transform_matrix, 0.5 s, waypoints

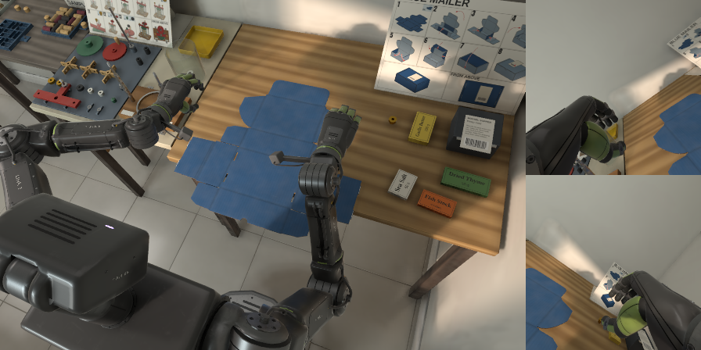R 579 -197 1107, 59 0 -81, 81 1 59, 36, tips 15 21 125, 21 72 125, 4 72 125, -12 73 122, -28 75 109. L 576 201 1108, 59 1 -81, -81 0 -59, 37, tips 15 -21 125, 21 -72 126, 4 -72 126, -12 -73 122, -27 -75 110. Base. Camera 50 -325 1866, 40 29 -87, 37 -92 -14
right matrix: -0.005 0.810 0.587 0.579 1.000 0.005 0.001 -0.197 -0.003 0.587 -0.810 1.107; gripper: 0.036; thumb: 0.015 0.021 0.125; index: 0.021 0.072 0.125; middle: 0.004 0.072 0.125; ring: -0.012 0.073 0.122; little: -0.028 0.075 0.109
left matrix: 0.000 -0.810 0.587 0.576 -1.000 0.004 0.006 0.201 -0.007 -0.587 -0.810 1.108; gripper: 0.037; thumb: 0.015 -0.021 0.125; index: 0.021 -0.072 0.126; middle: 0.004 -0.072 0.126; ring: -0.012 -0.073 0.122; little: -0.027 -0.075 0.110
base: 0.000 0.000 0.000

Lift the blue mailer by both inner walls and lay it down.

right matrix: -0.010 0.677 0.736 0.437 1.000 0.004 0.010 -0.214 0.004 0.736 -0.677 0.987; thumb: 0.015 0.021 0.124; index: 0.021 0.072 0.126
left matrix: 0.001 -0.682 0.731 0.432 -1.000 0.004 0.005 0.218 -0.006 -0.731 -0.682 0.987; thumb: 0.015 -0.020 0.125; middle: 0.004 -0.072 0.125
